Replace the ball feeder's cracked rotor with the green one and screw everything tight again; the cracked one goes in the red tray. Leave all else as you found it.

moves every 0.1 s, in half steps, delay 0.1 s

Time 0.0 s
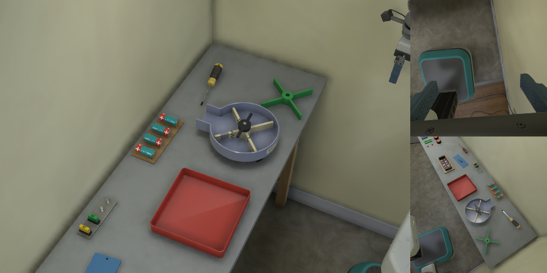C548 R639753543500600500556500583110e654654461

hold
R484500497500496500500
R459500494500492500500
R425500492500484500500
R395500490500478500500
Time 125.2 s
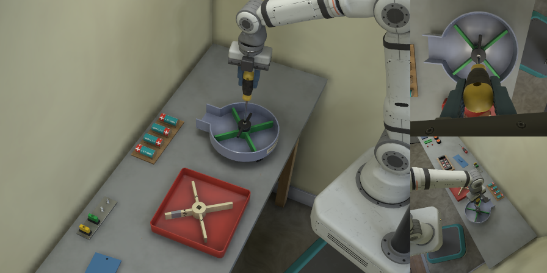C548 R526752525500600500588500453031e598654481

R504504496500630500500
R503504494500622500500
R501504496500580500500
R500504497500534500500
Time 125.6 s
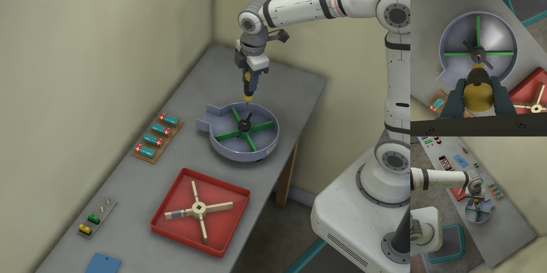C548 R527752524499600500522500402031e599654481

hold
hold
hold
R500498500
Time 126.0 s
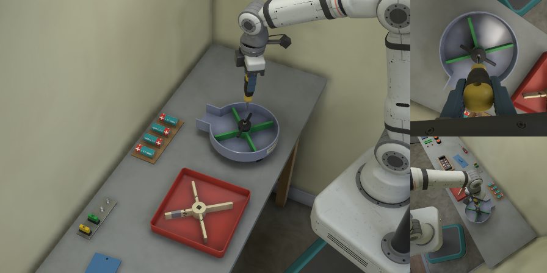C548 R527752524499600500515500401031e599654481

R500494500500492500500
R500492503500450500500
R500494503500404500500
R499498504499378499500
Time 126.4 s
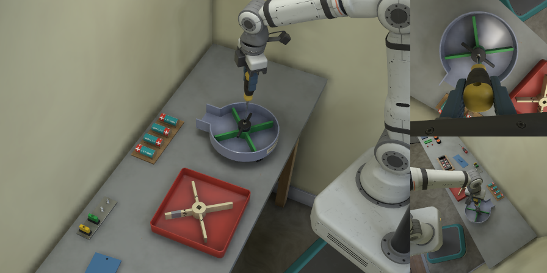C548 R527751525499600500546501411031e600654481

R496500504499372499500
R494500503500372500500
R496500501500372500500
R496498499500372500500
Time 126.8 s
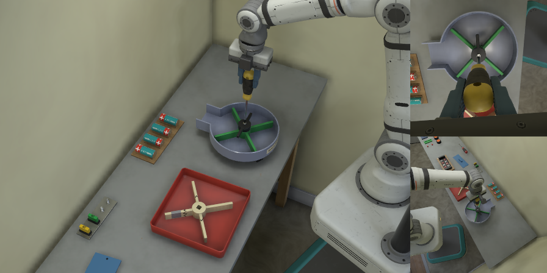C548 R526751525500600500598500480031e599654481

R494498500500370500500
R496500499500370500500
R497500497500372500500
R496500496500372500500
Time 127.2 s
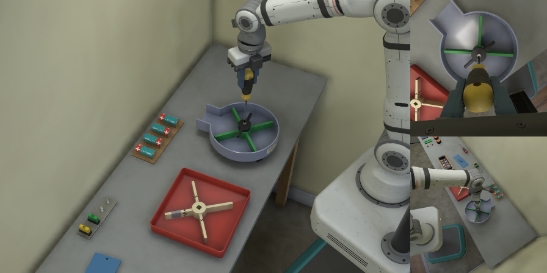C548 R525751525500600500577500564031e598654481

R496498496500372500500
R499498496500372500500
R500498494500372500500
R501500496500370500500
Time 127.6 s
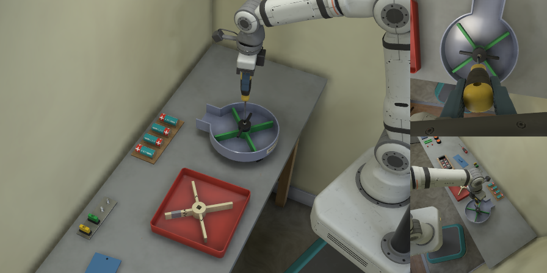C548 R524751524499600500498500600031e598654481

R501500496500370500500
R504500496500372500500
R504498496500372500500
R504498496500372500500
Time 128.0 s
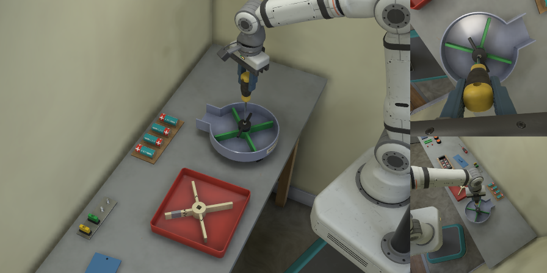C548 R525751523500600500421500561031e598654481

R504500499500372500500
R506500500500370500500
R506500500500378500500
R503504500500422500500
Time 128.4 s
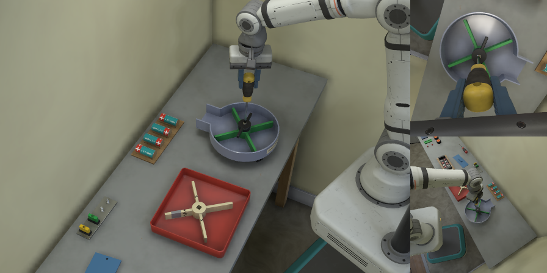C548 R526751523500600500403500477031e599654480

R501508499500476500500
R497508500501544501500
R497508500500596500500
R493508501500624500500
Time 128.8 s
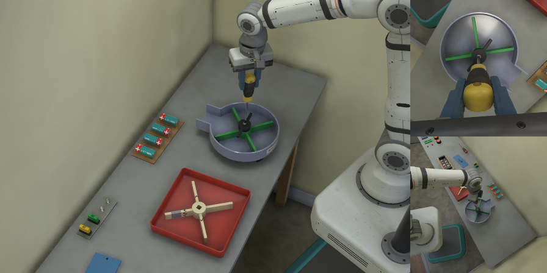C548 R526751523500600500400500494031e599654480

R494510503500630500500
R494510503501630501500
R496510504501632501500
R496510504500632500500
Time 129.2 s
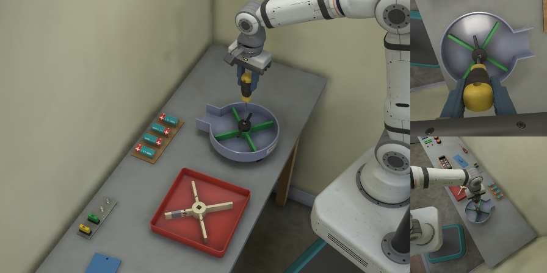C548 R525751523500600500433500574031e598654481

R497510506500632500500
R500510506500630500500
R501510507500630500500
R503510506500632500500
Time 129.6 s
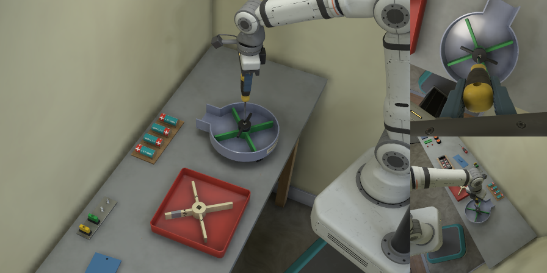C548 R524751524499600500515500599031e598654481

R503510506500632500500
R504510504501632499500
R506510503499632499500
R507510501499632499500
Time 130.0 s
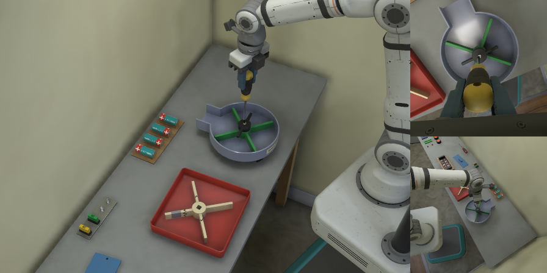C548 R525751525499600500587501549031e598654481

R506510500499630499500
R506510497499630499500
R506510497499632499500
R507510496499632499500
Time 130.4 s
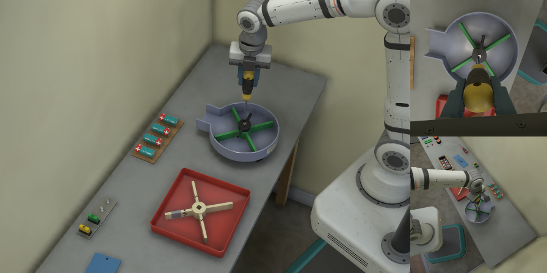C548 R526751525499600501593501463031e599654481

R506510494497632500500
R503510494497630500500
R503510494497622500500
R501510496497582500500
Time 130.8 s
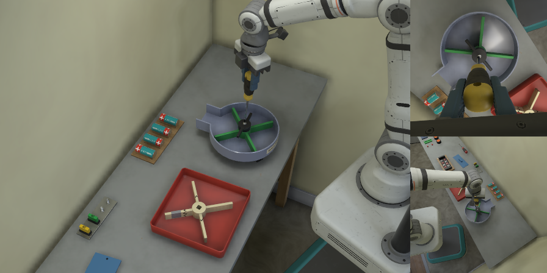C548 R527751525499600501531501405031e600654481

R500510497497536500500
hold
hold
hold
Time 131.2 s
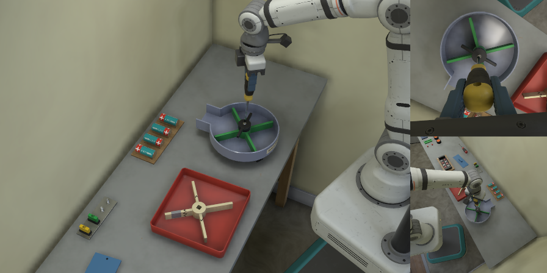C548 R527751524499600501516501401031e600654481

R500500497
R500494497497494500500
R499490501499452499500
R499490504500406500500
R496494504500380500500
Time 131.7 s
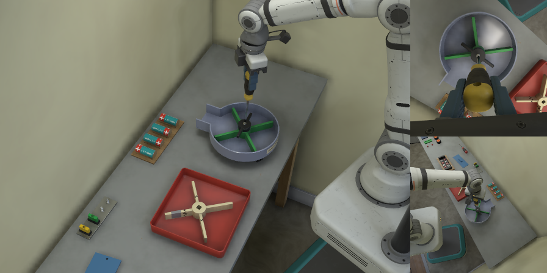C548 R527750525500600500546500411031e600654481

R496496504500376500500
R497494503500374500500
R496494501500374500500
R494494500500374500500
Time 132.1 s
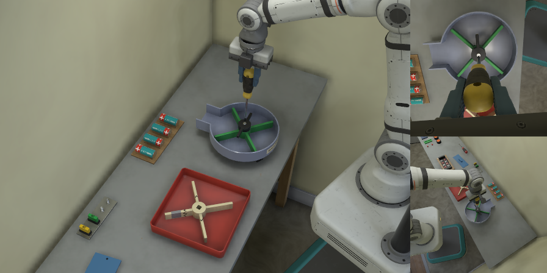C548 R526749525499600500598501478031e599654481

R494496500500372500500
R496496499500372500500
R497496497500374500500
R496496496501374499500
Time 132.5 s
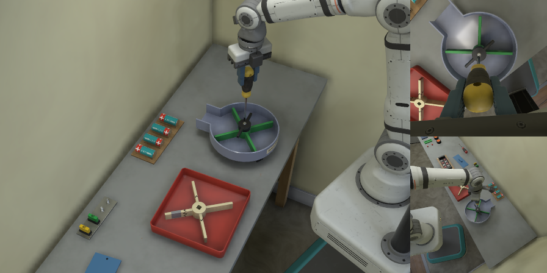C548 R525748525499600500579501562031e599654481

R496496496501374499500
R499494496500374500500
R501494496499374499500
R503494494500372500500
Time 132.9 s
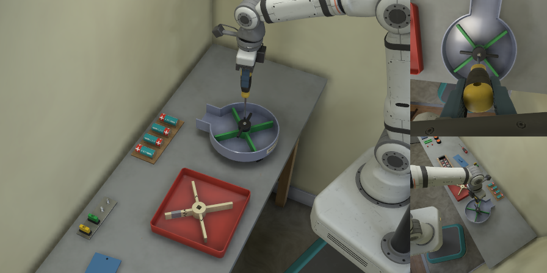C548 R524747524500600500503500600031e599654480

R500496494500372500500
R503496494500374500500
R504496496500374500500
R506496497500374500500
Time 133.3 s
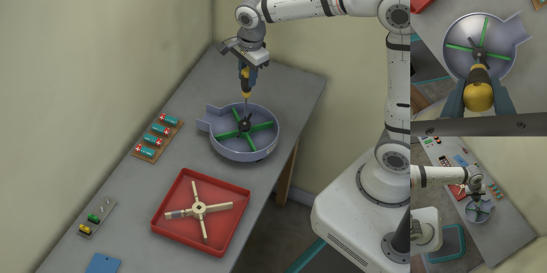C548 R525747523500600500424500566031e600653480

R506494497500374500500
R510494493500374500500
R516494487500372500500
R520494486500372500500
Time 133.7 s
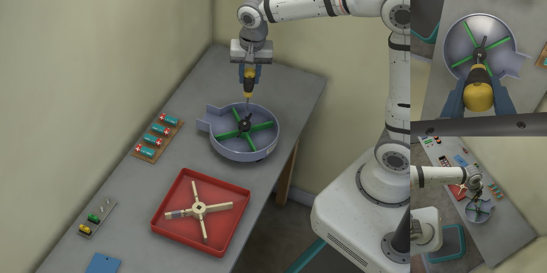C548 R527746522500600500401500483031e602653478

R518496487500382500500
R510498493500422500500
R504498496
hold
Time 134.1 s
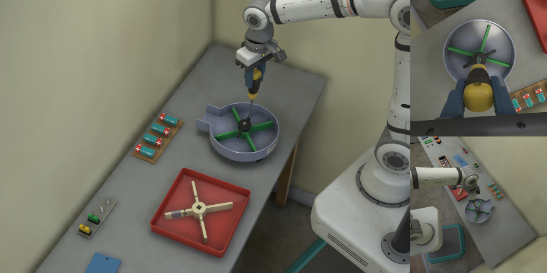C548 R529745520500600500426500433031e605652477

R500500500500500500500
R500500500
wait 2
R491506508
R484512518
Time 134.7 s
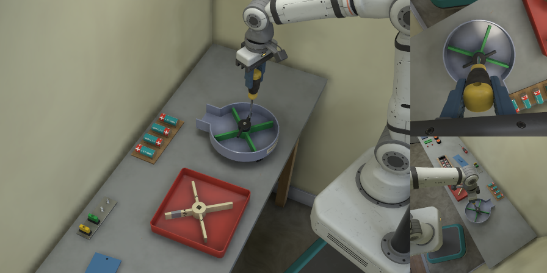C548 R529745520500600500426500433031e604652477

R483518520
R489516514
R494516506
R499514501
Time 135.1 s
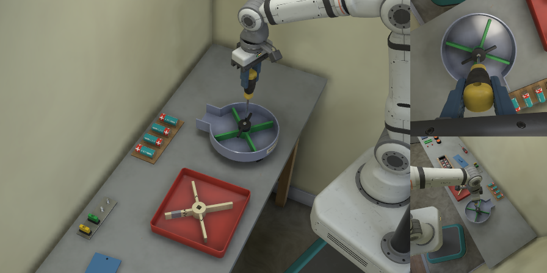C548 R526749523500600500426500433031e600653480

R500514500
R501510499
R500506500
R500504500
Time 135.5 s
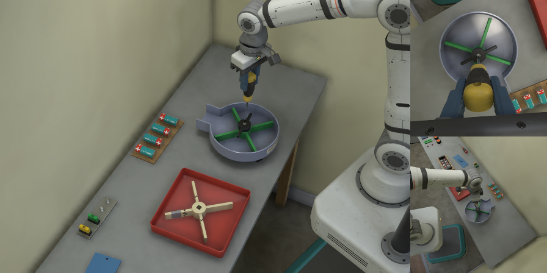C548 R526751523500600500426500433031e599654480

R500504500
R500504500500508500500
R499504499500548500500
R496504499500594500500
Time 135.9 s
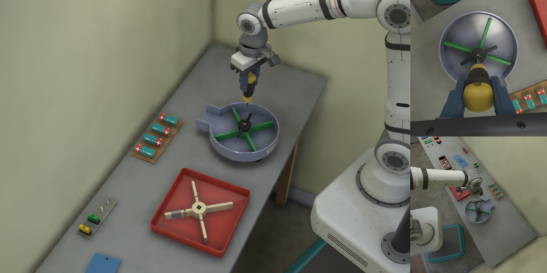C548 R526752523500600500423500436031e599654481

R496504499500620500500
R494502500500626500500
R496502501500628500500
R496502501500628500500
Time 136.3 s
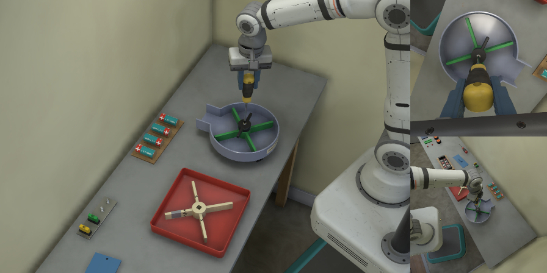C548 R525752523500600500401500512031e598654481

R497502503500630500500
R497502503500630500500
R497502506500632500500
R500502506500632500500
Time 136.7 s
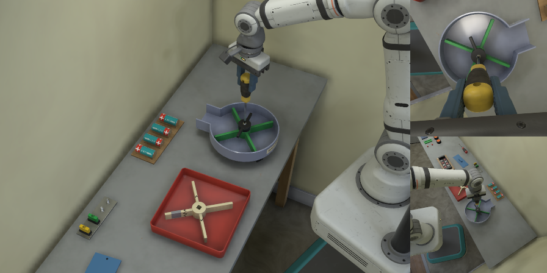C548 R524752524500600500444500583031e597654481

R501502504500634500500
R501502504500634500500
R501502504500636500500
R503502506500634500500
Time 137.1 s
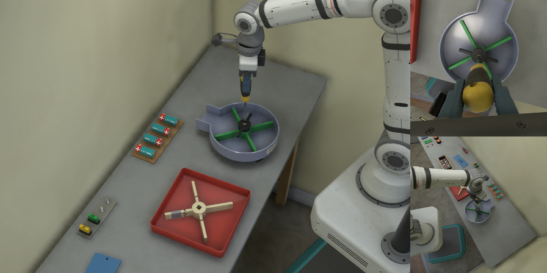C548 R524752525500600500528500596034e597654482

R504502504500634500500
R506502503500632500500
R507502501500632500500
R506502500500630500500
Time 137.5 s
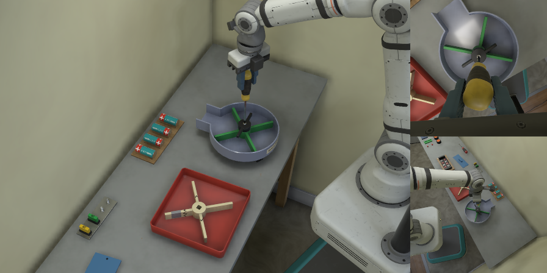C548 R525752525500600500593500538030e598654482

R506502500500630500500
R506500500501630499500
R506500497501632499500
R504500496501632499500
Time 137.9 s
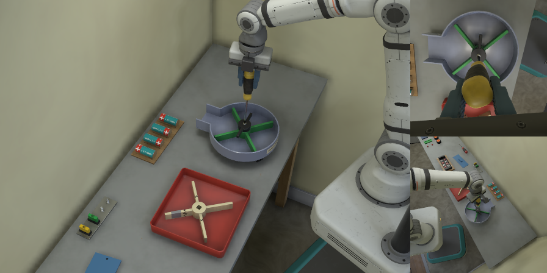C548 R526752525500600500589500453032e598654481

R503500497500632500500
R503500497500624500500
R500500497500582500500
R500500497
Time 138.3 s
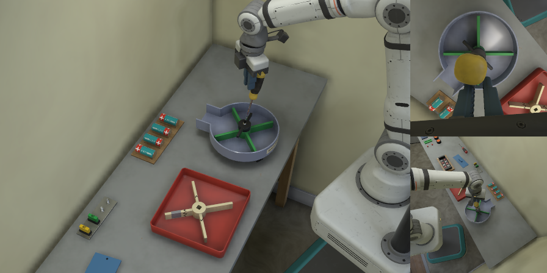C548 R527752524500600500523500403002e599654481

hold
hold
hold
hold
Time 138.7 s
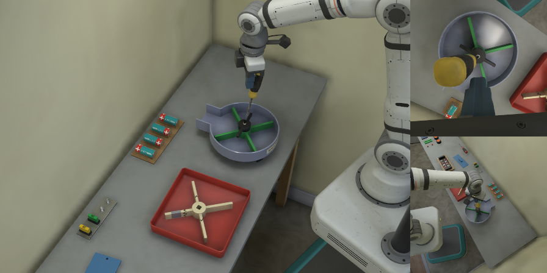C548 R527752524500600500516500401000e599654481

R489500500500500500540
R480500500499498501540
R482500504496490507540
R493498510491480511540
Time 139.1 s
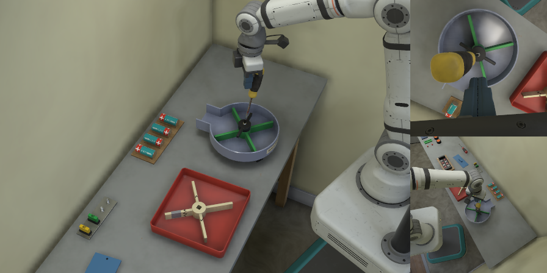C548 R524752524499600499518499402008e597654482

R500496511489474514540
R500496511487472515538
R499496510486470517500
R501496510486472514500
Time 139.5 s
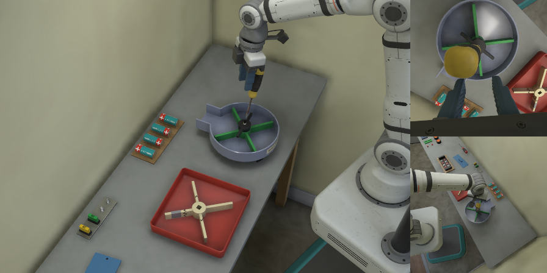C548 R523752526490599490535494407044e599654484

R504498510487478510500
R507500510490484507500
R516504510494490506500
R523504511
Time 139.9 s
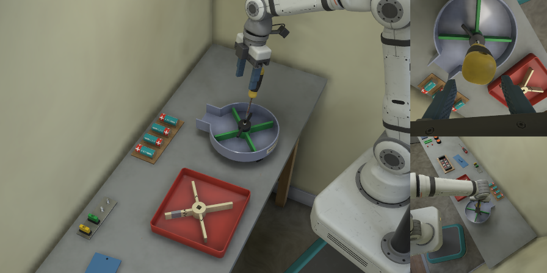C548 R524752528485597480549490414060e599655487

R525506511500500500500
R523506511
R520506511
R516504510
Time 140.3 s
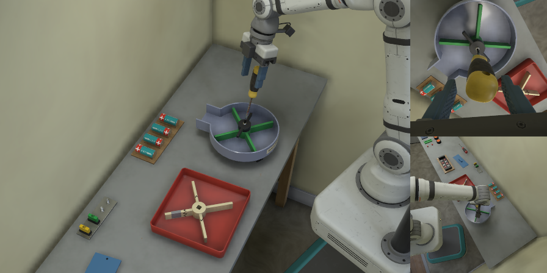C548 R529753531485597480550490414060e600654487

R511502506
R507502504
hold
hold
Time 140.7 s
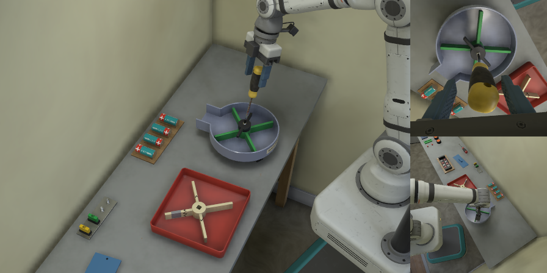C548 R531753532485597480550490414060e601654487

hold
R501498496499520496460
R503498494496542493460
R503498494494550491460
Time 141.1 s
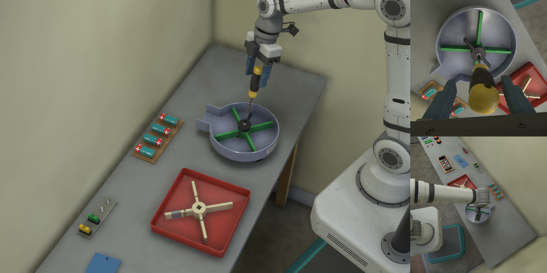C548 R531753532485597481542489410056e601654486

R503500497496544493460
R501500499497526494460
R501500499499510499467
hold
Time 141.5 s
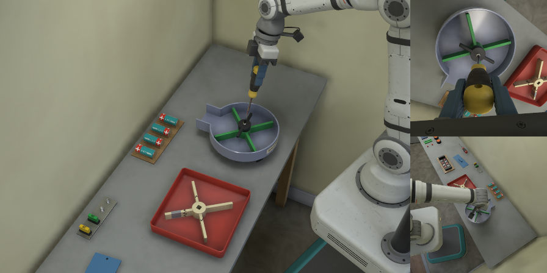C548 R532753531484597482518485403032e602654486

R501500499
hold
hold
R496498493503500497500
R490496487507500493500
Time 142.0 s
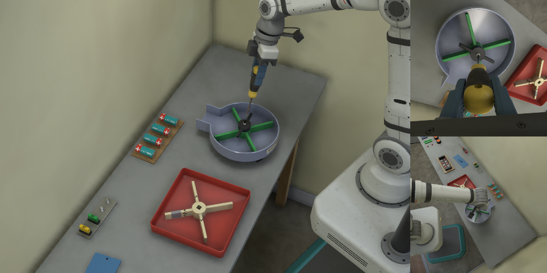C548 R532753531484597482518485403032e602654485

R485494482511500489500
R482494482513498487500
R480494480514498486500
R482496479514498486500
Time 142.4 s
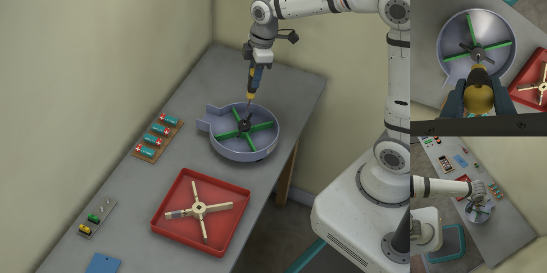C548 R529752528492599491518492402032e600654483

R483496480514500489500
R487496484510500493500
R492492491504500496500
R497488497501492499500
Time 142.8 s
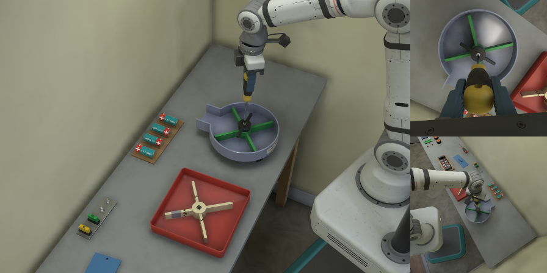C548 R526752524499600500517500402032e598654481

R500488500500450500500
R501492501500406500500
R500496500500380500500
R500496500499376499500
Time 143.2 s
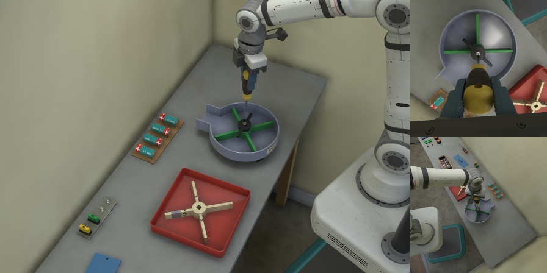C548 R525750524500600500557500418032e599654481

R500494500499374499500
R500494500500374500500
R500496500499374501500
R501496499497376500500
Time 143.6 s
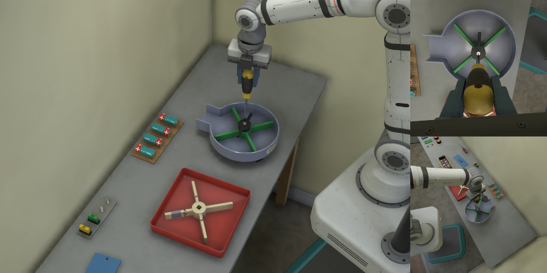C548 R525749524500600500600500491032e599654481

R501494501499376499500
R500494500500374500500
R500494500500374500500
R500496500500374500500
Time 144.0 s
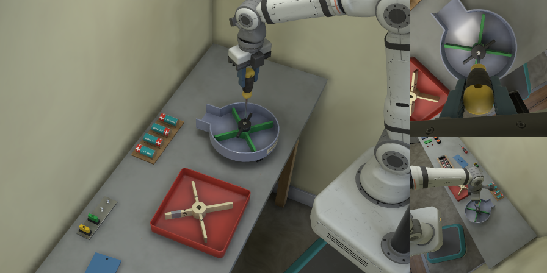C548 R525748524500600500571500571032e599654480

R499496501500374500500
R500496500500374500500
R501494499500374500500
R500494500500374500500
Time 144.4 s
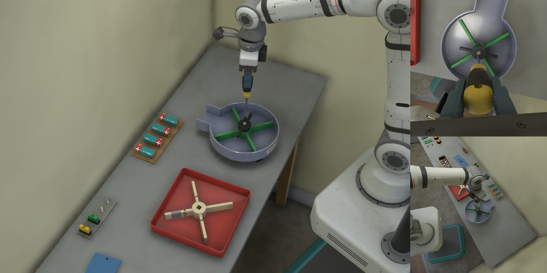C548 R525747524500600500491500600032e600653480

R500494500499374499500
R500494500499374499500
R500496500499374501500
R501496499499374501500
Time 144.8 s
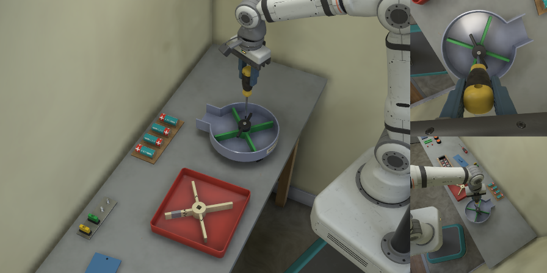C548 R525746524501600500418501557032e600653480

R507496493500374500500
R511494489500374500500
R514494486500374500500
R514494486499382499500
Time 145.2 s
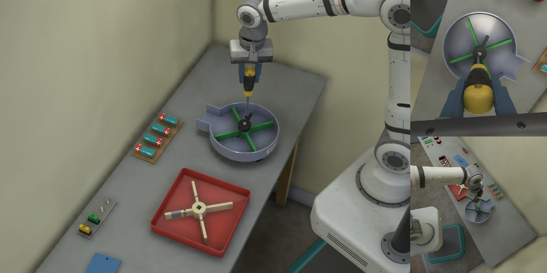C548 R527746523500600500404500473032e602653479

R509498489499422499500
hold
R500498500499494501500
hold
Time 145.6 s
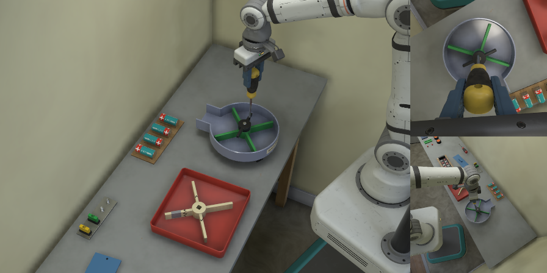C548 R528745521500600500425500434032e603652478

hold
hold
R493508507501500499500
R487514515503500500500
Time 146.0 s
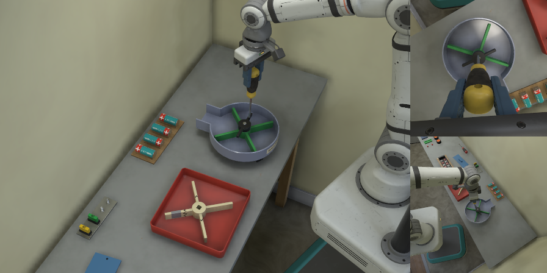C548 R528746521500600500426500433032e603653478

R486520517
R491518511
R496516504
R499516501
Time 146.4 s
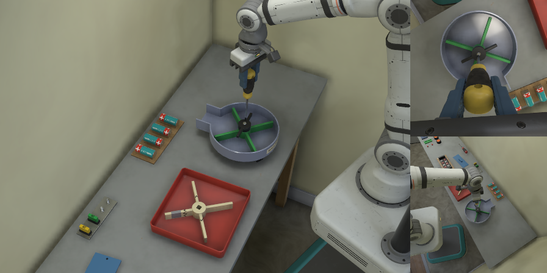C548 R526749524500600500426500433032e599654480

R500514500
R500510500
R500506500
R500504500
